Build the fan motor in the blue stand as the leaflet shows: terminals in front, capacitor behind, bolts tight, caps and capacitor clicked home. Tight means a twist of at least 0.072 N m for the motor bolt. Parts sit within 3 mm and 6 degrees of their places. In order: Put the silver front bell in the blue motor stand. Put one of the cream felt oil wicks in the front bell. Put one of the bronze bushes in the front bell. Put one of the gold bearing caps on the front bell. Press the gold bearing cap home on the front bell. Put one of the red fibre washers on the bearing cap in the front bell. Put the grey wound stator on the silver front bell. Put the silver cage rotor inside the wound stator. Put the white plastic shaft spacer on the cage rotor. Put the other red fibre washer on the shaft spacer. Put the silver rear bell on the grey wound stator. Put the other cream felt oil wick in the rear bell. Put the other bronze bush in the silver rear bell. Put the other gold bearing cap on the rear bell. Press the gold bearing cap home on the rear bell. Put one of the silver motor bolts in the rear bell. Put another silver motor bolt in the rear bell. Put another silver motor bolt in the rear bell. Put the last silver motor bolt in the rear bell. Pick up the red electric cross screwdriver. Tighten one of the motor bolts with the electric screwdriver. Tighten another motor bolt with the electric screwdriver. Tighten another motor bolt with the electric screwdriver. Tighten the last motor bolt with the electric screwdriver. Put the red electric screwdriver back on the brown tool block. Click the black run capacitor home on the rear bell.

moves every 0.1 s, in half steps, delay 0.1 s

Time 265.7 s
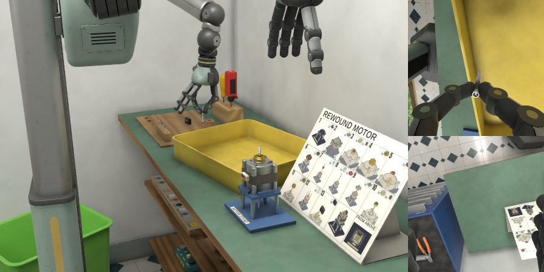C519 R539540480499600500480500598126t500425645i523574647m500574647r477574647e464455481 L499622685488599497595512530000t500510645i523414642m500493646r477414642e464520738

L556482394498506499500e613482434
L557484392500506500500e610478423
L555488391500506500500e608478411
L555490395500506500500e590486409
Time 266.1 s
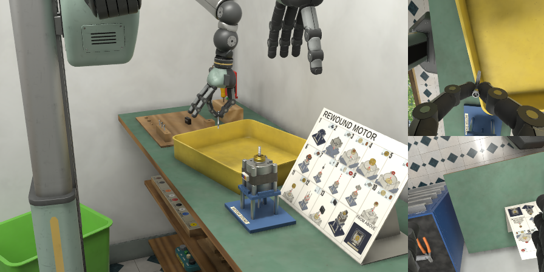C519 R539540480499600500480500598126t500425645i523574647m500574647r477574647e464455481 L511619662488599498596512526000t500510645i523414642m500493646r477414642e488515721

L556492394498506499500e580502408
L555494391498506499500e576494398
L553496394498506499500e566482392
L556498394498506499500e559490388
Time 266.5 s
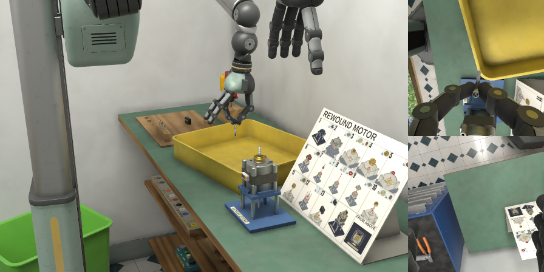C519 R539540480499600500480500598126t500425645i523574647m500574647r477574647e464455481 L524618639488599498597512522000t500510645i523414642m500493646r477414642e504513699

L555500395500504500500
L551502402500504500500
L541500418
L531498435
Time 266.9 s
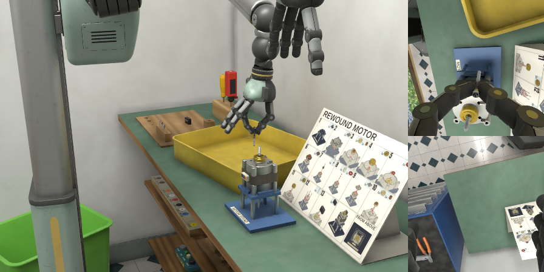C519 R539541479499600500480500598126t500425645i523574647m500574647r477574647e464454480 L535619617487599499597512519000t500510645i523414642m500493646r477414642e512515676

L523498453498502499500
L513500473
L505500487
hold
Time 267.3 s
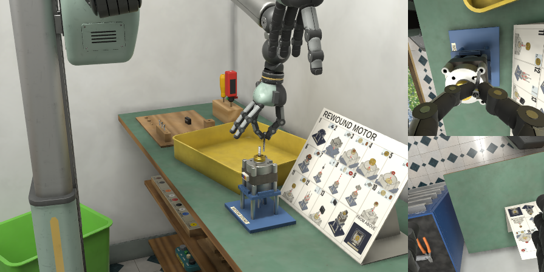C519 R539540480499600500480500598126t500425645i523574647m500574647r477574647e464454480 L539619610488599499598512518000t500510645i523414642m500493646r477414642e514516668

hold
hold
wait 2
L495498504
hold
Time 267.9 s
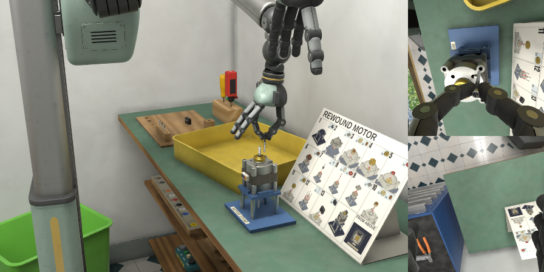C519 R539540480499600500480500598126t500425645i523574647m500574647r477574647e464454480 L539619609488599499598512518000t500510645i523414642m500493646r477414642e514516668

hold
hold
L497504501500500496500
L496510500501500491500
L496512500t500496498
